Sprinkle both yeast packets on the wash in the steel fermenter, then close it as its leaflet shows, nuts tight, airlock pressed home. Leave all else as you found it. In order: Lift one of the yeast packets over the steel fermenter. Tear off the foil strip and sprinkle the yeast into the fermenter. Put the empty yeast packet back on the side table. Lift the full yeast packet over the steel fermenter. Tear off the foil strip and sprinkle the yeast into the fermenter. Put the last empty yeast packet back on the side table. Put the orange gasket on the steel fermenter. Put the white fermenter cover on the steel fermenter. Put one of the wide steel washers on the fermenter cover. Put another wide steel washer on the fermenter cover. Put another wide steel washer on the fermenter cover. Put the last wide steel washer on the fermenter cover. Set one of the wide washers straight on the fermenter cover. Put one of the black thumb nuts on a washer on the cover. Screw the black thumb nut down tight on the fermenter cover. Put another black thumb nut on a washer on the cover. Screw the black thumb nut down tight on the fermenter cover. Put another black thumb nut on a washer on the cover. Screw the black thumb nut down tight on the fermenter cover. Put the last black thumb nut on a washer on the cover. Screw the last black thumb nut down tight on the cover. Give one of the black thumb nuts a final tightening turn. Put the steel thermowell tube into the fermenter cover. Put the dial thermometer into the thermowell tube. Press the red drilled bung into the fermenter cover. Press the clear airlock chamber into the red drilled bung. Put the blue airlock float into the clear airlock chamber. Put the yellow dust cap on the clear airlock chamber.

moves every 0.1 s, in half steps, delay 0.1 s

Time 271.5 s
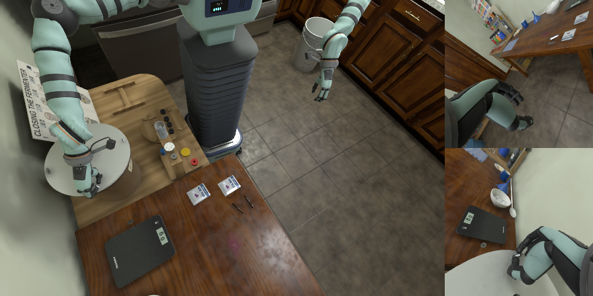C563 R416660292500600500493500400001t515528591i515547592m506536561e404581379 L614660398500600500487500599033t513483604i517439605m503438605e642580479

R502494504t500504500i501495500
Rt500504500i500500499
Rt500505500i500500499
R500496503t500500499i500502499
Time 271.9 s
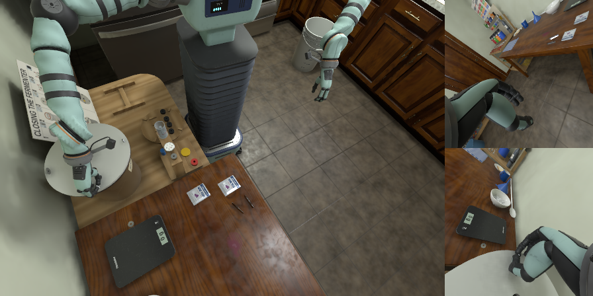C563 R416660292500600501493501400000t515531591i516546592m506536562e404581379 L614660398500600500487500599033t513483604i517439605m503438605e642580479

R500488503t500493499i499508499
R500482503t499485499i498515499
R501478501t499484499i498514499
R501474501t499491500i499508500
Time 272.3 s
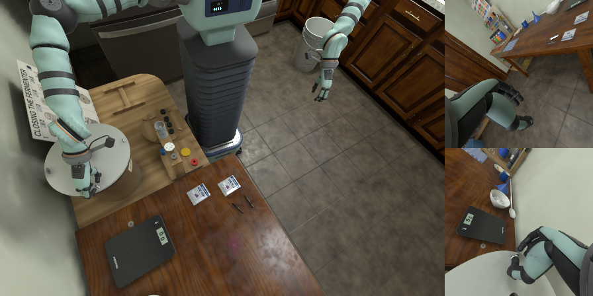C563 R416657292500600500493500400015t514520590i514559591m506536562e404580380 L614660398500600500487500599033t513483604i517439605m503438605e642580478

R500460503
R500446503
R500446503
R499456504
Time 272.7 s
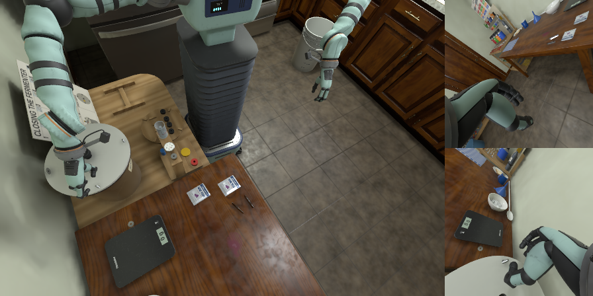C563 R416649292500600500493500400020t514517590i514562591m506536562e402576382 L614660398500600500487500599033t513483604i517439605m503438605e642580478

R500472503
hold
hold
hold
hold
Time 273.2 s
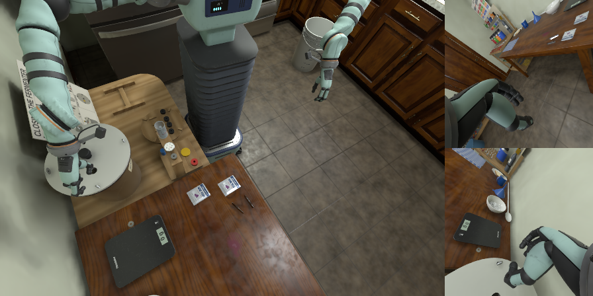C563 R416645292500600500493500400020t514517590i514562591m506536562e402574383 L614660398500600500487500599033t513483604i517439605m503438605e642580478

hold
hold
R500498503
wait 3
B506500503
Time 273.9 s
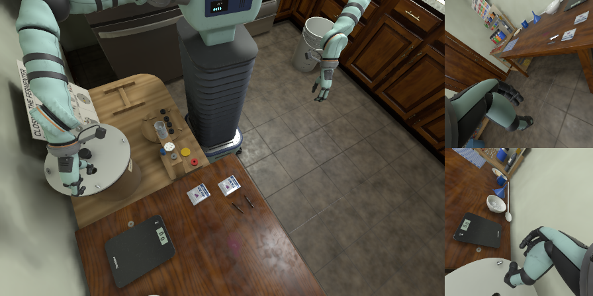C563 R416645292500600500493500400020t514517590i514562591m506536562e402574383 L614660398500600500487500599033t513483604i517439605m503438605e642580478

B518501509
B532502515
B543503520
B551504524
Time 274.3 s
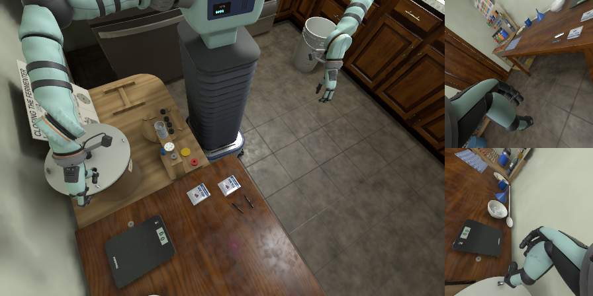C563 R424644282501600500496500400020t514517590i514562591m506536562e407574373 L619659394500600499484501599033t513483604i517439605m503438605e645580475

B554504526
B552504525
B545503522
B535503518
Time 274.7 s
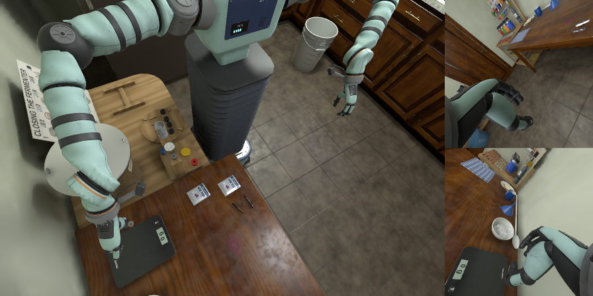C563 R451646253500600501504501400020t514517590i514562591m506536562e425574346 L637661380500600501476499597033t513483604i517439605m503438605e654580465

B522502511
B509500504
hold
hold
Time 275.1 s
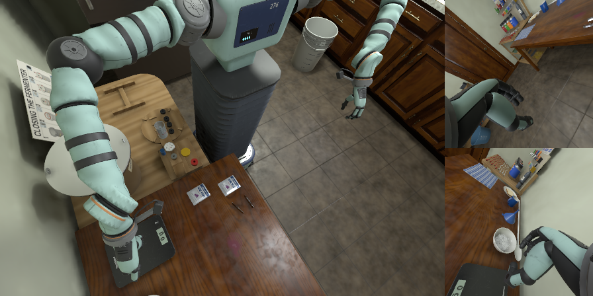C563 R460644246500600500507500400020t514517590i514562591m506536562e433574334 L642660378500600500474500596033t513483604i517439605m503438605e658580462

hold
hold
hold
hold
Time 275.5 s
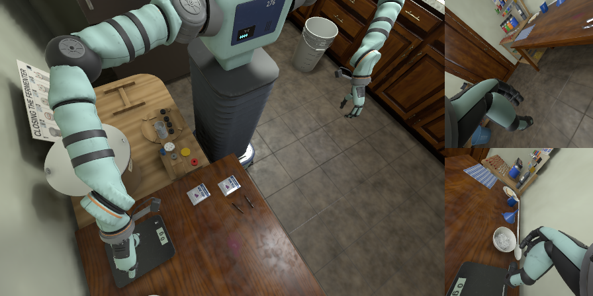C563 R460645246500600501507501400020t514517590i514562591m506536562e434575334 L642660377500600500474500596033t513483604i517439605m503438605e659580461

hold
hold
hold
R490512508500506500500
